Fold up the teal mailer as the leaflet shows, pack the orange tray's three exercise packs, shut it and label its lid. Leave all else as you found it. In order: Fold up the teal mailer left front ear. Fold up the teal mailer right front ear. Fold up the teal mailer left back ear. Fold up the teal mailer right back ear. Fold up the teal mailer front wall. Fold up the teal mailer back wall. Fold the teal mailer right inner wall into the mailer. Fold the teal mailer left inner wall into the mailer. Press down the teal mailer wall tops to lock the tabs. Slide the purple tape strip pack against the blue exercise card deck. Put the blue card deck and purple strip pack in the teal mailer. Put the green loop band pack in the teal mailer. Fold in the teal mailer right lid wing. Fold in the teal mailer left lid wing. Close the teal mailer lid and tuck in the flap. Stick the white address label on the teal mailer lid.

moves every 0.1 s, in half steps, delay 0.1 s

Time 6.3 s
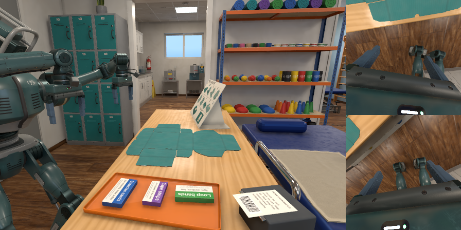C514 R408550429500600499454499411110e358505374 L439549517500600500455500411110e399512577

hold
R500496500 L500496500
R500484500e500484500 L500484500e500484500
R500468500e500468500 L500468500e500468500
R500456500e500456500 L500456500e500456500
R500448500e500452502 L500448500e500452498
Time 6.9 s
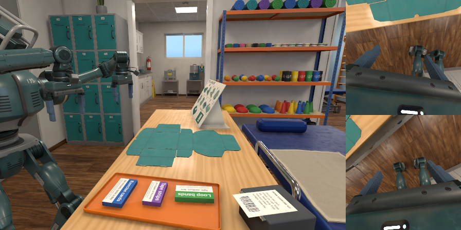C514 R408547429500600499454499411110e358501374 L439545517500600500455500411110e399509577

R500446500e500452502 L500446500e500452498
R500452500e500456500 L500452500e500456500
R500456500e500456500 L500456500e500456500
R500460500e500458500 L500460500e500458500
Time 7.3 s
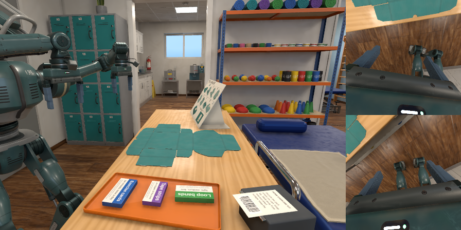C514 R408536429500600499454499411110e358492374 L439535517500600500455500411110e399499577

R500462500e500460500 L500462500e500460500
R500462500e500460500 L500462500e500462500
R500462500e500460500 L500462500e500460500
R500462500e500460498 L500462500e500460500
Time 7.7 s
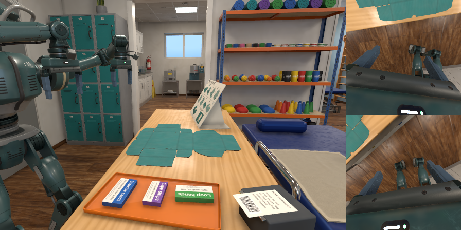C514 R408527429500600499454499411110e358483374 L439526517500600500455500411110e399490577

R500470500e500464498 L500470500e500462502
R500484500e500478498 L500484500e500476502
R500496500
hold
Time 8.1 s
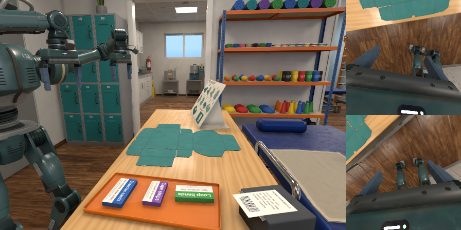C514 R408521429500600499454499411110e358476374 L439520517500600500455500411110e399483577

hold
hold
hold
B502502502
B505506507
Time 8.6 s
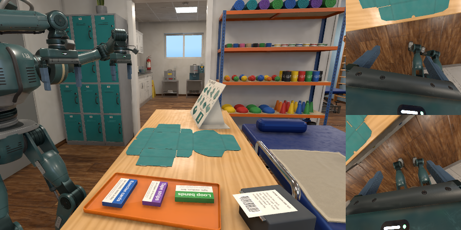C514 R408521429500600499454499411110e358476374 L439520517500600500455500411110e399483577

B510512514
B515519520
B519524526
B523529531
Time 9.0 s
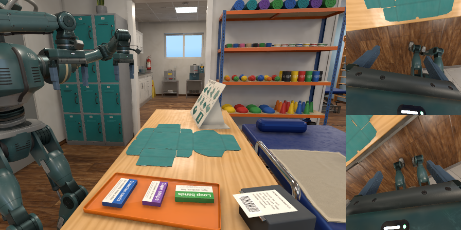C514 R415521434500600500457499410110e367476378 L442520524500600500458500409110e400483583

B526532535
B528535538
B529537540
B530539541
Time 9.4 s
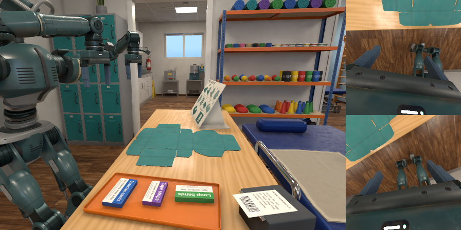C514 R434521452500600499466499406110e391476391 L452520543500600500467500406110e404483598

B530539541
B529537540
B527535538
B524532535
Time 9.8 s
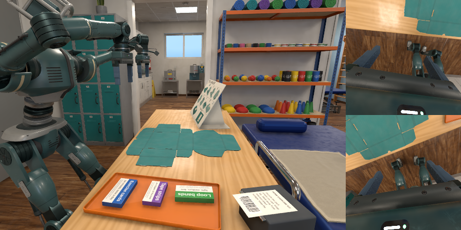C514 R454521475500600499478499403110e419476410 L461520569500600500479500402110e407483617

B521528531
B518523525
B515517519
B510511513
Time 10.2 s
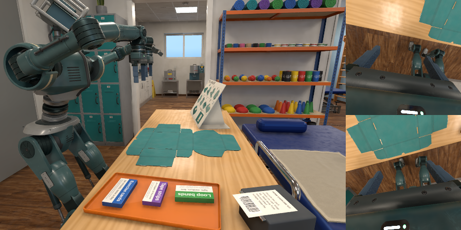C514 R467521495500600499487499401110e438476426 L465520588500600500488500401110e407483631

B505506507
hold
hold
hold
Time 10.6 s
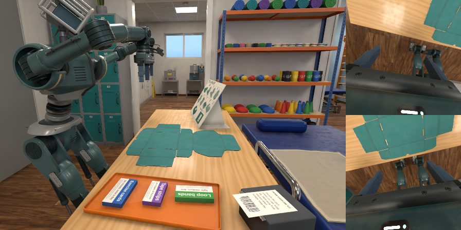C514 R470521500500600499489499401110e443476431 L466520594500600500490500400110e407483635

hold
hold
E496501
E476507
E445515
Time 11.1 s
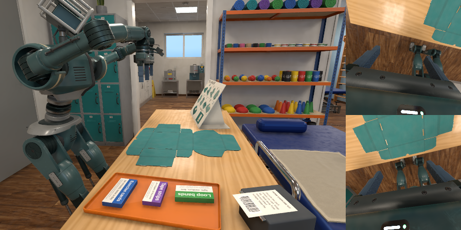C514 R470521500500600499489499401110e443476431 L466520593500600500490500400110e407483635

E412524
E391530
E390531
E409525
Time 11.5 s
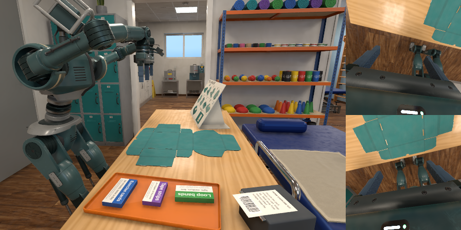C514 R470521500500600499489499401110e443476431 L466520593500600500490500400110e407483635

E443516
hold
hold
hold
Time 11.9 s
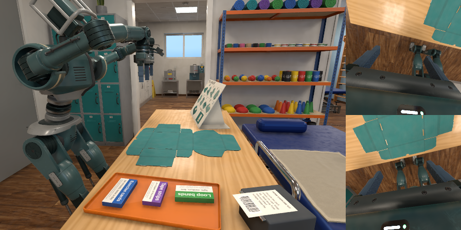C514 R470521500500600499489499401110e443476431 L466520593500600500490500400110e407483635

hold
hold
hold
R495524470500500500486 L501528474500500500484e516508496
R488548441500500500473 L502558445500500500469e529512493
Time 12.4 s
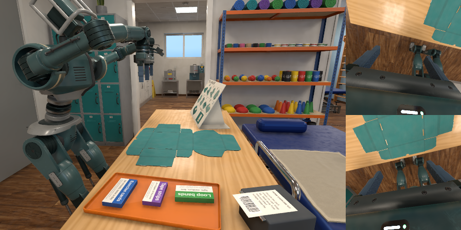C514 R470521500500600499489499401110e443476431 L466520593500600500490500400110e407483635

R486564421 L504576427
R483564419500500500471 L504576425500500500467
R484566421 L502578427e548500479
R483566419500500500475 L504578425498500500469
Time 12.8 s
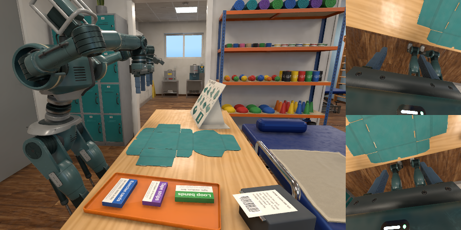C514 R467534484500600499489499401075e440482416 L467536579500600501490501400074e414483632

R483566417 L504578425
R483566417500500500480 L502576427498500498472
R484564421 L503572433
R484562427500500500482 L503566437500502500474
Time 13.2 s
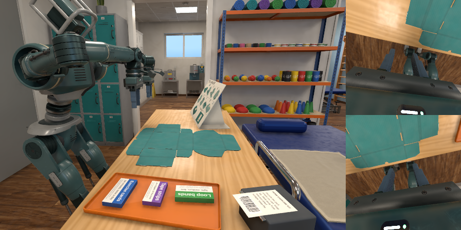C514 R463548467500600500489500401042e432491401 L468552563500600500491500400038e427483626

R485558431e453524451 L504558443e554500456
R487554435500500500481 L503552451500500500476e546500457
R488546441 L502540462
R489540449498498500481 L501532472
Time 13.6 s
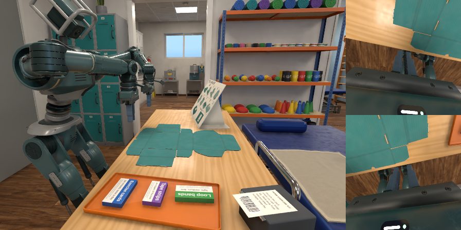C514 R460560452500600500489500401015e422497390 L469564552500600501490501401003e438483616

R492532461 L502516484
R495524470
R496514482
hold
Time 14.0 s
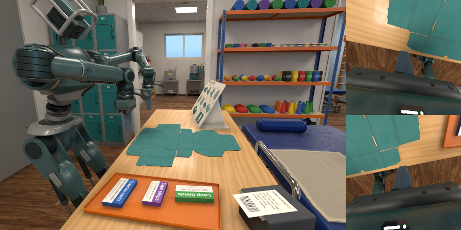C514 R459567445500600500490500400000e416500385 L469567549500600500490500400000e442484612

R500500500
hold
R502504500 L500504500
R504528500 L504530500
R506556497 L506558501
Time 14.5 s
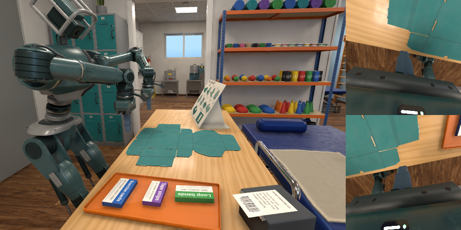C514 R459568444500600500490500400000e415500384 L469568549500600500490500400000e442484612

R508574497 L508574501e517552494
R508576497 L510576499e516552496
R506572497 L510574499498500498500e517542486
R506566497 L508568499
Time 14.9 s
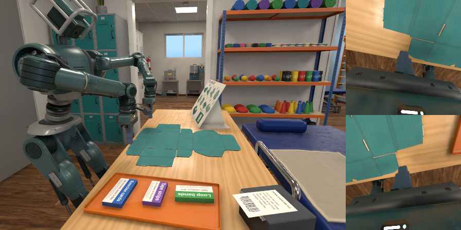C514 R460583444500600499490499400000e417506386 L471583549500600500490500400000e445493611

R506554497 L506554501
R504542500 L504540502e506530495
R502528500 L502528500e502528500
R500520500 L500518500e498524504
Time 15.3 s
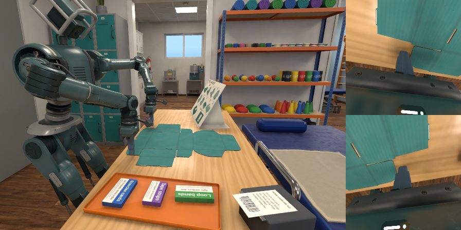C514 R461593444500600499490499400000e419511387 L472594549500600500490500400000e448500608

R500512500 L502514500
R500510500 L502510500
hold
R500504500
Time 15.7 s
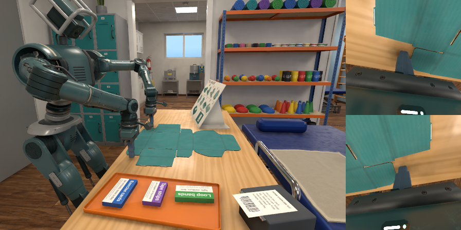C514 R461596443500600499490499400000e419512388 L472596549500600500490500400000e448503609

hold
hold
R502504500
R502508500
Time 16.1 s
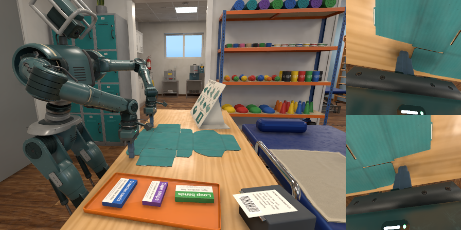C514 R461596443500600500490500400000e419513388 L472596549500600500490500400000e448503609

hold
hold
R501504508 L499504490
R500502518 L496502482
R501500526 L495502474
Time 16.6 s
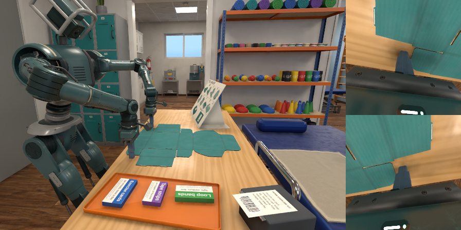C514 R461596444500600499490499400000e419513388 L472596549500600500490500400000e448503608

R501500524 L495500476
R502494516502502500500 L498494482
R501486512502500500500e506488503 L499486486498502500500
R501474514498500500500 L498476484502502500500
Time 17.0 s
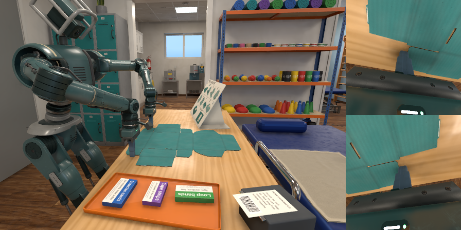C514 R461596447500600498490498401000e421513390 L472595546500600501491501400000e449503606

R502468516490498501500 L496468482508502499500
R502466520486498501500 L498466480514500499500
R501468524484500502500 L498466478518500498500
R501470526484500502500 L497468474518502498500
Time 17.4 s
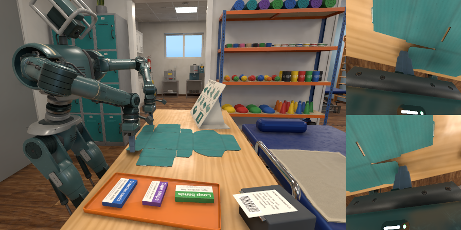C514 R461590448499599490490490401000e425510393 L472590545501600510490510401000e452500602

R501478524488498501500 L497476476512502499500
R500504502504498500500 L500502498494500501500
R498534480520500498500 L502532520478500502500
R497552474530500497500 L503552524470500503500
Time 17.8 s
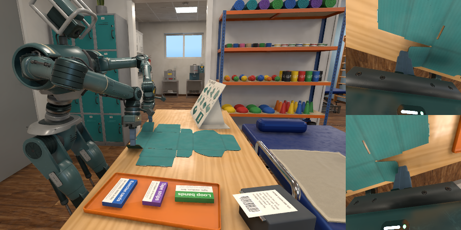C514 R461586450498598481490481402000e429507397 L472585543502598518490518402000e454497597

R498552484530500497500 L502552516472500503500e473528547
R500534498518500498500 L500532500482500502500
R501510512508500499500 L499508488492500501500
R502488516508498499500 L498488484492500501500
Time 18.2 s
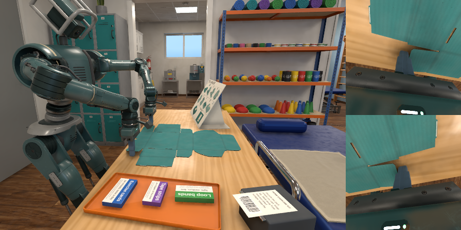C514 R461596446500600499489499401000e421513389 L472595546500600501490501400000e449503606

R501474514514500499500 L499474486486500501500
R502468518520500498500 L498468482480502502500
R502466520524500497500 L498466478476500503500
R503466524528500497500 L497466474472500503500
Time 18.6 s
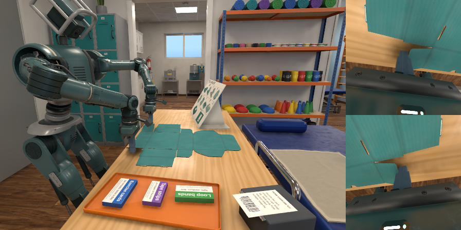C514 R461591449501600508490508401000e419512387 L472591544499600492490492401000e447502610

R503468528530500497500 L497466470470500503500
R504470536532500497500 L496470464468500503500
R505474544534500496500 L494476458466500504500
R505482546536500496500 L493482454464500504500
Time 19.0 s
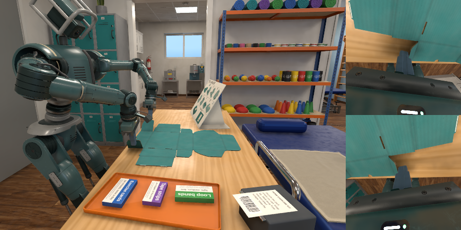C514 R462585455503596528490529405000e414511384 L471584538497596472490471405000e442503615

R505490548536500496500 L495488452464500504500e491516509
R505498548532500497500 L497498450468500503500
R505504552526500497500 L495506448472500503500
R505514552516500498500e522514516 L495516448
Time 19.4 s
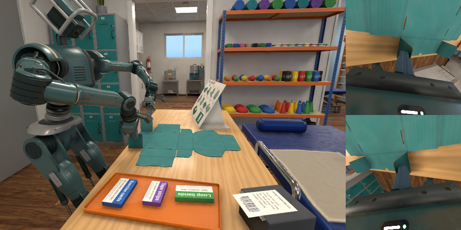C514 R463582465505586551491551415000e411515383 L470581528495586449491449415000e441507617

R505522550e531516523 L495522450494500501500
R505530544e531518525 L493530456
R504536536e527520523 L494536464
R503536526 L497536474
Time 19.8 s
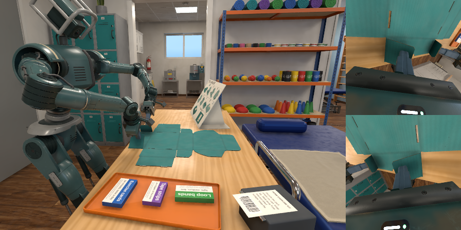C514 R464587475505582557491557418000e417519387 L469586518494582443492443419000e445511612

R502534518 L498534482
R501528510 L499526490
R501516506 L497514494
R500482500 L500480500
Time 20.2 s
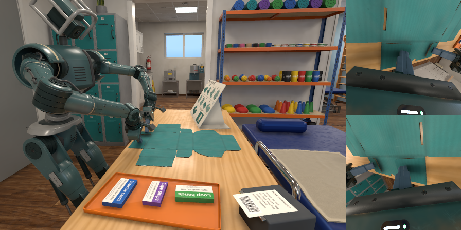C514 R464593479505582557491557418000e420522391 L469592514494582443492443418000e447515607

R500448496 L500448504502500500500e497464512
R500416482492500499500 L504416518510500499500
R496410464482500502500 L506410534518500498500
R508432443478500502500 L520434554522500498500
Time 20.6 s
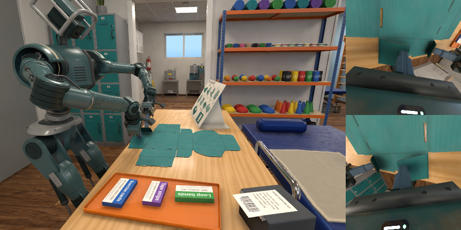C514 R464584478506583555491555417000e419517389 L469583515495584445491445417000e447508609

R518464426478500502500 L536466571522500498500
R527482411478500502500e487466487 L547482582522500498500
R530486406478500504500e487470489 L549486585520500498500e484478516
R534496404478500502500 L553496587520500498500e487482513
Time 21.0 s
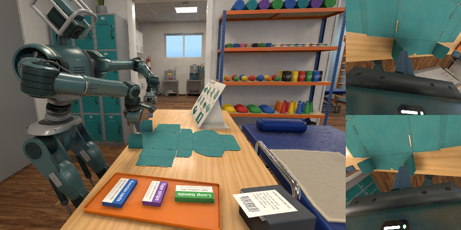C514 R467574463504591541491541409000e416509385 L475573529496591459491459409000e443501614

R536506404478500502500 L557506586522500498500e494488505
R538518403478500502500 L557518586522500498500
R538524405478500502500 L559524582522500498500
R537528412478500502500 L557528580522500498500
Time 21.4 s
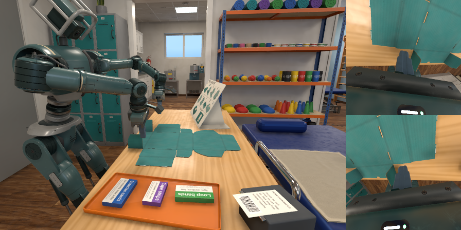C514 R475575443503596527490527404000e414507384 L486574547497596473490472404000e441498616

R535532416478500502500 L552532575522500498500
R532538424478500502500e517498512 L547538567522500498500
R525544437478500502500 L540544556522500496500
R518550458480500502500 L526550537520500496500
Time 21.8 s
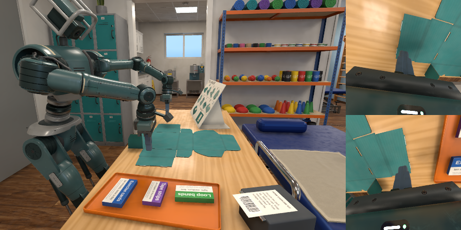C514 R482581425501599512490512401000e417507386 L497580563498599488490488401000e444500614

R508554479484500502500 L512554519518500496500
R503548492490500499500 L505548506
R500538498 L502538502504500500500e509510487
R500528500 L500528502
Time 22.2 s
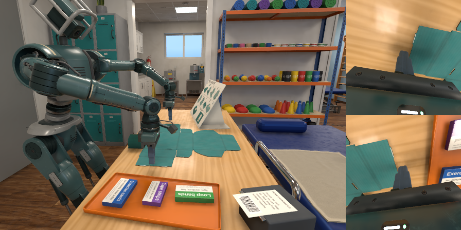C514 R485592419500600500490500401000e421510389 L501591568500600499490499401000e447504609

R500520502 L500518500
R500516500 L498516500
R500510500 L500512498
R500506500
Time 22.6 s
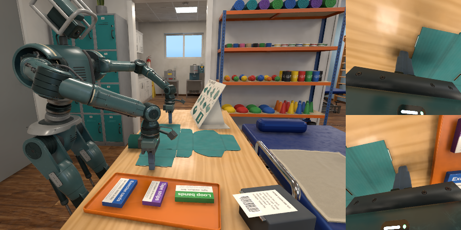C514 R484596419500600500490500401000e422512390 L501596568500600500490500400000e448505608

hold
hold
R501504510 L497504488
R504502520 L496502478
R505502528 L495502472
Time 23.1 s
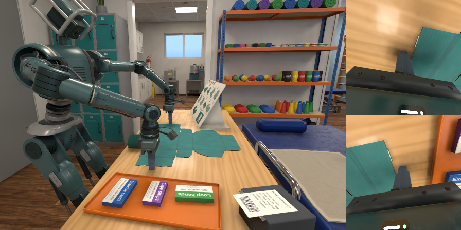C514 R484596419500600499490499401000e422512390 L501596568500600500490500400000e448505607

R503500524 L495500476
R501494514 L496494482
R501484510500500500500 L499484488500500500500
R501472514496500500500 L499472486504500500500
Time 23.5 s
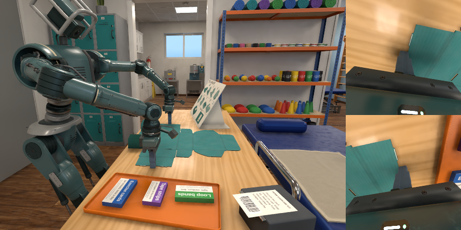C514 R485596422500600499490499401000e423512391 L500595565500600501490501400000e449505606

R502464518488500501500 L498466484512502499500
R503460524482498502500 L497460476518502498500
R503456530476498503500 L497454470524502497500e524462457
R504454540470498503500 L496452462530502497500
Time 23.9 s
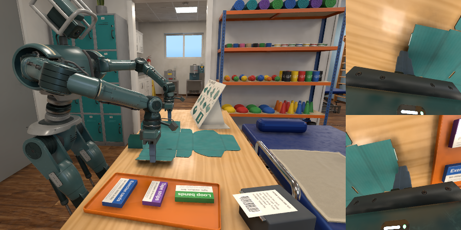C514 R485590424499599489490489401000e426509393 L500589563501599511490511401000e451501604

R504460542474500503500 L496460460528500497500
R501496510500500500500 L499498492502500500500
R501534472526498497500 L509534529474502503500
R523536451527498493500 L533536543470502499500
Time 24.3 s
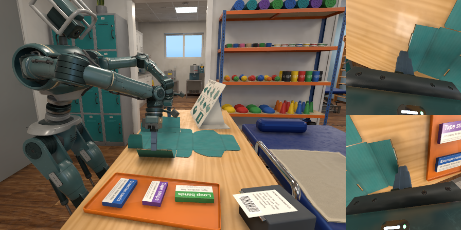C514 R486582428497596474490473404000e431505398 L499582559503596527491527404000e455496596

R551514454517500488500 L560512534481502492500
R577496472511500487500 L581496509489502489500
R590494496509498487500 L591490484491502489500e524512457
R595488524507498487500 L588486456491500489500e530510441
